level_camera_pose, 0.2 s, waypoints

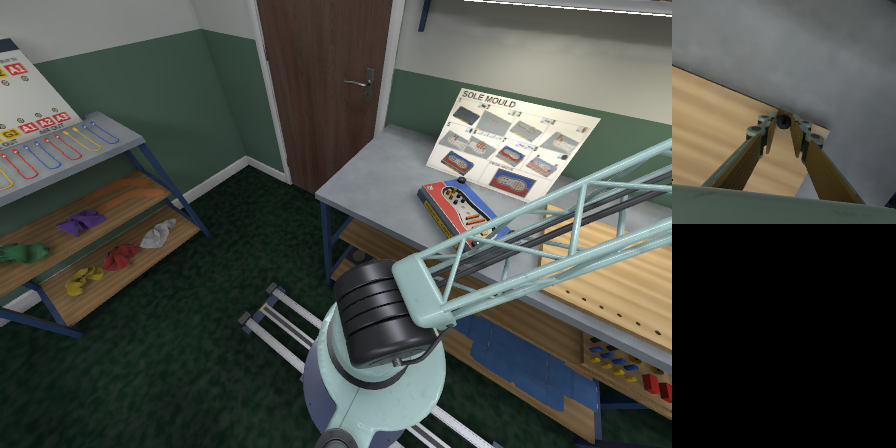R 1052 549 348, 0 100 0, 94 0 -33, 28. Base. Camera 595, 0 77 63, 100 0 0
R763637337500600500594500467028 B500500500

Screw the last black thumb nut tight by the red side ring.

R763636337500600500594500467000
